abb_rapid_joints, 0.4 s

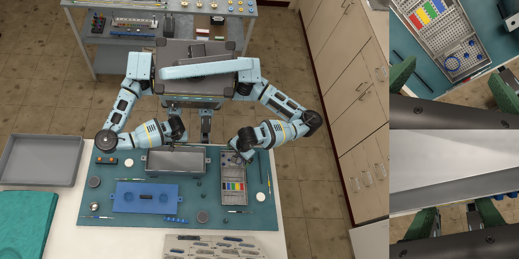R joints 104 25 -99 138 74 -88 114, 265 -72 65, -1 1 -100, 1 -100 -1, 58. L joints 110 57 -79 134 93 -97 30, 364 226 169, 0 0 -100, -72 -69 1, 110. Torso joints 420. Base. Camera 878 -38 1358, -48 4 -88, -2 100 5
T_ROB_R: MoveAbsJ [104.3,24.9,-98.6,138.2,74.1,-88.0,113.8], vmax, fine, tool0;
T_ROB_R: g_MoveTo 57.9;
T_ROB_L: MoveAbsJ [110.0,57.4,-78.8,133.9,92.9,-96.6,30.1], vmax, fine, tool0;
T_ROB_L: g_MoveTo 110.0;
Set_torso [419.5];
Set_base [0.0,0.0,0.0];

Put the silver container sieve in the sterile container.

T_ROB_R: MoveAbsJ [109.7,26.7,-93.0,140.2,83.1,-89.5,113.2], vmax, fine, tool0;
T_ROB_L: MoveAbsJ [107.5,57.7,-79.8,134.2,89.9,-94.9,15.5], vmax, fine, tool0;
T_ROB_L: g_MoveTo 70.0;
Set_base [-0.2,0.0,0.0];
